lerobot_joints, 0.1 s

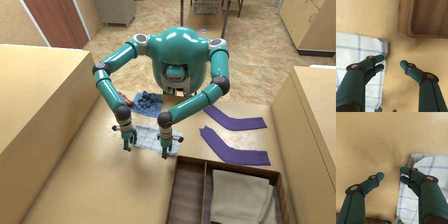R joints 98 48 -83 75 89 -74 -131, 607 -156 43, 15 1 -99, -99 0 -15, 34, tips 0 -26 146, 12 25 147, -12 25 147. L joints 103 31 -85 62 -90 75 54, 614 44 45, 16 1 -99, 99 0 16, 35, tips 0 27 146, 12 -25 147, -12 -25 147. Torso joints 459. Base. Camera 1015 179 878, -62 -17 -77, -21 98 -5
{"right_j1.pos": 97.9, "right_j2.pos": 47.6, "right_j3.pos": -82.9, "right_j4.pos": 74.9, "right_j5.pos": 88.8, "right_j6.pos": -74.2, "right_j7.pos": -131.2, "right_grip.pos": 27, "right_thumb_x.pos": 0.0, "right_thumb_y.pos": -26.3, "right_thumb_z.pos": 145.9, "right_index_x.pos": 11.5, "right_index_y.pos": 25.2, "right_index_z.pos": 146.7, "right_middle_x.pos": -11.5, "right_middle_y.pos": 25.1, "right_middle_z.pos": 147.0, "left_j1.pos": 103.2, "left_j2.pos": 30.7, "left_j3.pos": -85.4, "left_j4.pos": 62.1, "left_j5.pos": -89.9, "left_j6.pos": 75.3, "left_j7.pos": 53.9, "left_grip.pos": 28, "left_thumb_x.pos": 0.0, "left_thumb_y.pos": 26.6, "left_thumb_z.pos": 145.8, "left_index_x.pos": 11.5, "left_index_y.pos": -25.2, "left_index_z.pos": 147.2, "left_middle_x.pos": -11.5, "left_middle_y.pos": -25.3, "left_middle_z.pos": 146.7, "t1.pos": 458.9, "forward.pos": 0.0, "left.pos": 0.0, "turn_left.pos": 0.0}

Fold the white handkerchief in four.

{"right_j1.pos": 99.1, "right_j2.pos": 49.0, "right_j3.pos": -82.8, "right_j4.pos": 76.4, "right_j5.pos": 89.8, "right_j6.pos": -75.2, "right_j7.pos": -131.0, "right_grip.pos": 28, "right_thumb_x.pos": 0.0, "right_thumb_y.pos": -26.9, "right_thumb_z.pos": 145.9, "right_index_x.pos": 11.5, "right_index_y.pos": 25.5, "right_index_z.pos": 146.7, "right_middle_x.pos": -11.5, "right_middle_y.pos": 25.3, "right_middle_z.pos": 146.9, "left_j1.pos": 104.2, "left_j2.pos": 31.5, "left_j3.pos": -84.9, "left_j4.pos": 63.1, "left_j5.pos": -89.3, "left_j6.pos": 76.5, "left_j7.pos": 54.1, "left_grip.pos": 28, "left_thumb_x.pos": 0.0, "left_thumb_y.pos": 26.1, "left_thumb_z.pos": 145.8, "left_index_x.pos": 11.5, "left_index_y.pos": -24.7, "left_index_z.pos": 147.1, "left_middle_x.pos": -11.5, "left_middle_y.pos": -25.9, "left_middle_z.pos": 146.7, "t1.pos": 459.0, "forward.pos": 0.0, "left.pos": 0.1, "turn_left.pos": 0.0}
